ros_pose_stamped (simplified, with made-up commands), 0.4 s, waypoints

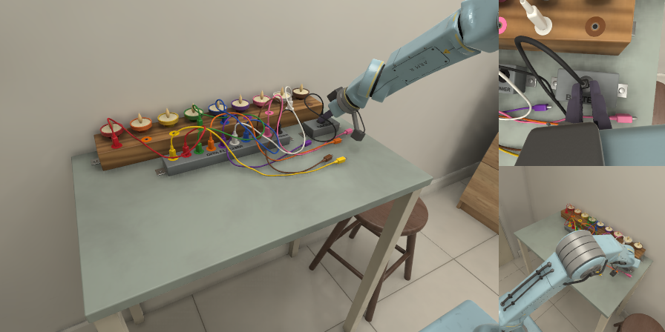R 691 -134 836, 63 17 -76, 26 -96 1, 11. Base. Camera 91 419 1244, 71 -38 -60, -45 -89 2
pose: {position: {x: 0.6910, y: -0.1343, z: 0.8361}, orientation: {x: -0.930, y: -0.127, z: -0.343, w: 0.042}}
gripper: {position: 0.0111}
base: {forward: 0.0000, left: 0.0000, turn_left: 0.000}

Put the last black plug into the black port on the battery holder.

pose: {position: {x: 0.6892, y: -0.1330, z: 0.8451}, orientation: {x: -0.956, y: -0.131, z: -0.260, w: 0.032}}
gripper: {position: 0.0261}
base: {forward: -0.0002, left: 0.0000, turn_left: 0.000}
